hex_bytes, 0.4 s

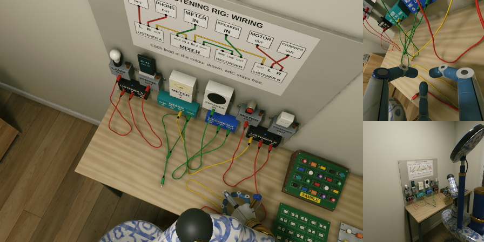R 190 1173 172, -41 55 73, 48 81 -34, 26, tips 0 -21 132, 18 10 133, -18 11 132. Base. Camera 1282, 1 93 38, 100 -1 0

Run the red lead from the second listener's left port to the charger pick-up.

67982A85277F373443D20800800800800800800800800800800800800
